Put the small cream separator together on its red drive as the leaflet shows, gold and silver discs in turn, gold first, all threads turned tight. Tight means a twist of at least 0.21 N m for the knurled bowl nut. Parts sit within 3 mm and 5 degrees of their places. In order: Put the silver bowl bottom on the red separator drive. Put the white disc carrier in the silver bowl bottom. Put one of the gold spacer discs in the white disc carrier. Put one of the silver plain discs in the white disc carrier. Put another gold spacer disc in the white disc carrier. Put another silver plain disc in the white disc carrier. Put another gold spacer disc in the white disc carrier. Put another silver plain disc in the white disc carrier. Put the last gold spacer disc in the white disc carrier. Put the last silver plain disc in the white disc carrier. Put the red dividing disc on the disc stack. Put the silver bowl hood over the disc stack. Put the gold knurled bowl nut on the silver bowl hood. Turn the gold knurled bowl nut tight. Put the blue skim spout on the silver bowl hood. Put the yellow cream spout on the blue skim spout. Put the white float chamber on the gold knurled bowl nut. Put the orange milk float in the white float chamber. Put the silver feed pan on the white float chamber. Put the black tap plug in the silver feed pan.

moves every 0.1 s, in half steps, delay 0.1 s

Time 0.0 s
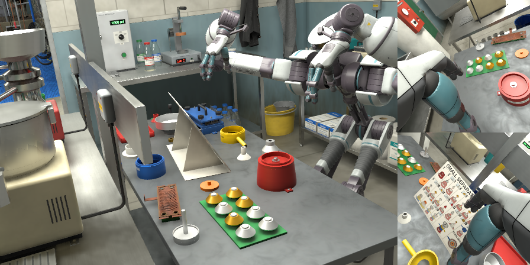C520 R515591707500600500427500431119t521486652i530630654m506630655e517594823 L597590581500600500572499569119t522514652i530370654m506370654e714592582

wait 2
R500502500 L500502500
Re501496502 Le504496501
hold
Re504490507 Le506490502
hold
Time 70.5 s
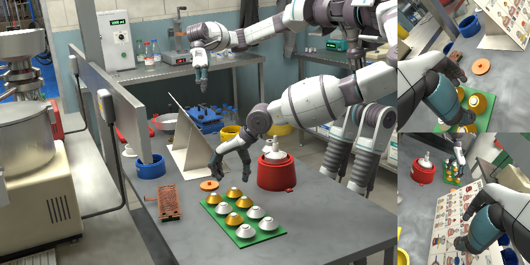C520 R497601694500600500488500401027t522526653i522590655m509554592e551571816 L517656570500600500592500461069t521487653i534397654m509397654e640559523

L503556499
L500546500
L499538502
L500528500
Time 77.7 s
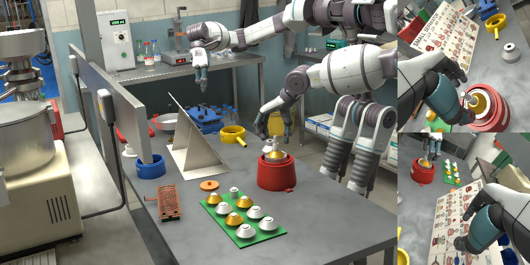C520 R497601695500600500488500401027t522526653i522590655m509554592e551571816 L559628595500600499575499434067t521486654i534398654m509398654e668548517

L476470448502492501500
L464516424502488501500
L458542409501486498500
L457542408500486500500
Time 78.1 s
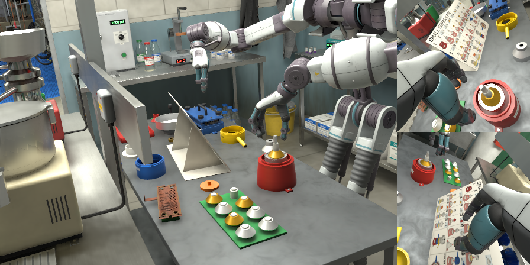C520 R497602695500600500488500401027t522526653i522590655m509554592e551571816 L553625583500600500579500439068t521486653i534398654m509398654e671545517

L457540411499486502500e490504501
L461540413499486502500
L460540410499486502500
L460544410500488500500
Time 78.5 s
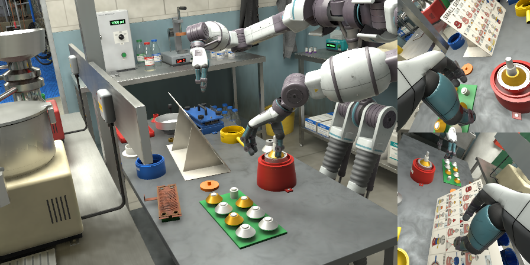C520 R497601695500600500488500401027t522526653i522590655m509554592e551571816 L544633564500600500585500447068t521486653i534398654m509398654e669546517

L457542411500488500500
L459540412499486502500
L462538415497486501500e473512504
L465534422497488501500e471510503
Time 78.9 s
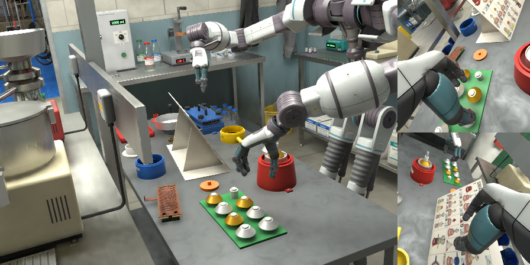C520 R497601694500600500488500401027t522526653i522590655m509554592e551571816 L536642546500600501589500455068t521486653i534398654m509398654e664550518

L472526439499490502500
L482522458499494502500
L489508478
L497502494497498501500
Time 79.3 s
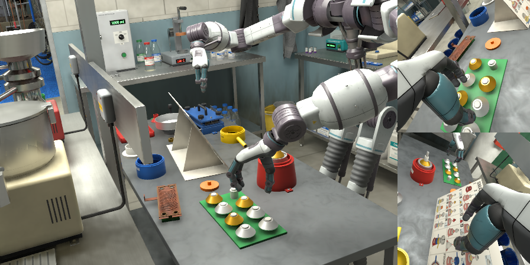C520 R497601694500600500488500401027t522526653i522590655m509554592e551571816 L531647534500600501592500460068t521486653i534398654m509398654e659553518

hold
hold
L503524504
L504552505
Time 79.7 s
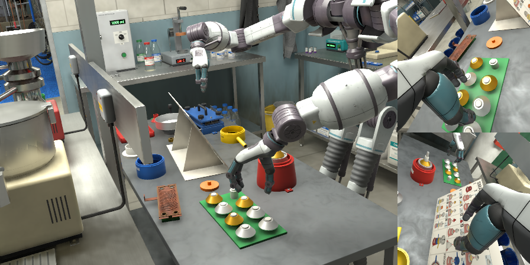C520 R497601695500600500488500401027t522526653i522590655m509554592e551571816 L531647534500600500592500461068t521486653i534398654m509398654e659553518

L507572504
L505572503e485524508
L504564502
L499554502
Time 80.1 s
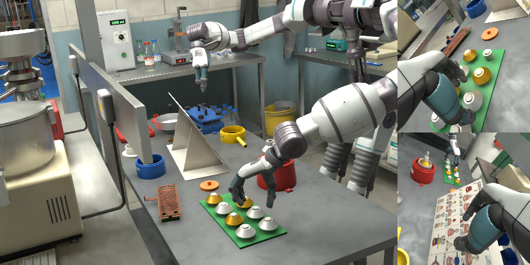C520 R497601694500600500488500401027t522526653i522590655m509554592e551571816 L532662535500600500592500461068t521486653i534398654m509398654e657558520

L502544501
L501532498
L501516498
hold
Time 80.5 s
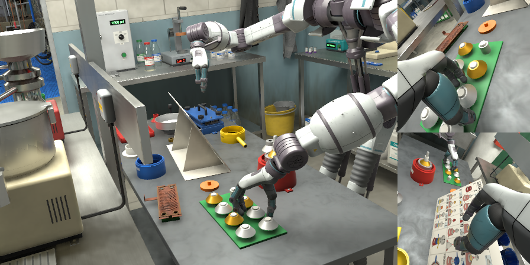C520 R497601694500600500488500401027t522526653i522590655m509554592e551571816 L532670534500600500592500461068t521486653i534398654m509398654e655563521

hold
hold
Lt500497500i500502500m500502500
Lt500494500i500505500m500505500
Li500505500
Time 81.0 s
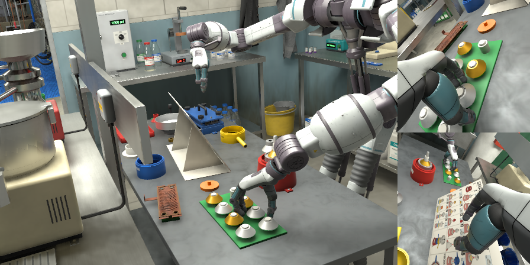C520 R497601695500600500488500401027t522526653i522590655m509554592e551571816 L532670535500600500592500461066t521485653i534399654m509399654e654563521

Lt500496500i500505500m500505500
Lt500496500i500505500m500505500
Lm500505500
Lt500499500i499500500m499500500
Lt500498500
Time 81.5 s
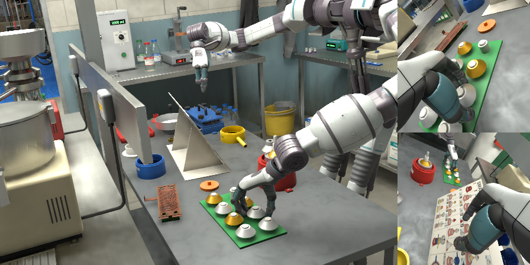C520 R497601695500600500488500401027t522526653i522590655m509554592e551571816 L532670535500600500592500461055t521481654i534405655m509405655e655563521

Lt500498499
Lt500497499i500502500m500502500
hold
hold
